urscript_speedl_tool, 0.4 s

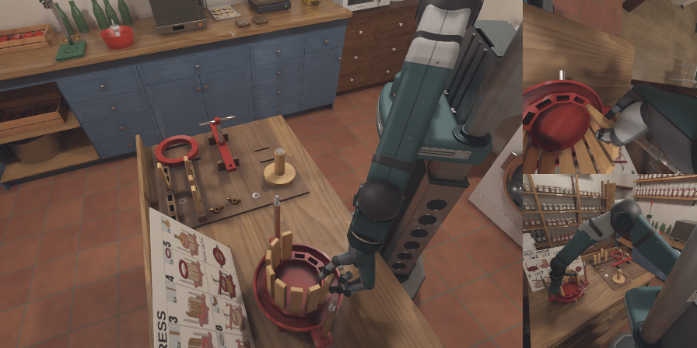R 121 627 274, -70 72 -2, 61 58 -54, 13, tips 16 26 125, 15 64 127, 7 45 65. Base. Camera 774, -3 71 70, 100 5 0

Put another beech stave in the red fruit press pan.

speedl(in_tool([0.000, 0.000, 0.000, 0.00, 0.00, 0.00]), a=5)
rq_move(193)
set_thumb([-0.003, -0.001, 0.001])
set_index([0.000, 0.007, -0.001])
set_middle([-0.002, -0.002, 0.020])
set_base([0.000, 0.000, 0.000])
